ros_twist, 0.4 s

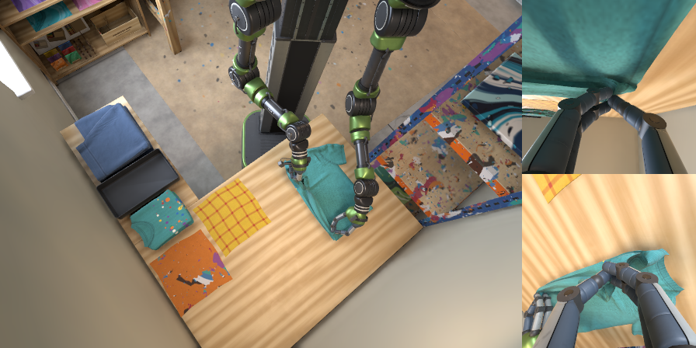R 433 -22 111, 19 1 -98, -96 -22 -19, 0, tips 0 -4 146, 12 0 145, -12 8 148. L 653 159 39, 40 -58 -71, 83 56 0, 0, tips 0 7 145, 12 -4 147, -12 -3 146. Base. Camera 826 -263 1399, -30 7 -95, 1 100 7

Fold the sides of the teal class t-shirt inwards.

right_twist: {linear: {x: 0.001, y: -0.010, z: 0.009}, angular: {x: 0.01, y: 0.00, z: -0.02}}
right_gripper: {position: 0.000}
right_thumb: {thumb_x: 0.000, thumb_y: 0.000, thumb_z: 0.000}
right_index: {index_x: 0.000, index_y: 0.000, index_z: 0.000}
right_middle: {middle_x: 0.000, middle_y: 0.000, middle_z: 0.000}
left_twist: {linear: {x: 0.000, y: 0.000, z: 0.000}, angular: {x: 0.00, y: 0.00, z: 0.00}}
left_gripper: {position: 0.000}
left_thumb: {thumb_x: 0.000, thumb_y: 0.000, thumb_z: 0.000}
left_index: {index_x: 0.000, index_y: 0.000, index_z: 0.000}
left_middle: {middle_x: 0.000, middle_y: 0.000, middle_z: 0.000}
cmd_vel: {linear: {x: 0.000, y: 0.000}, angular: {z: 0.000}}
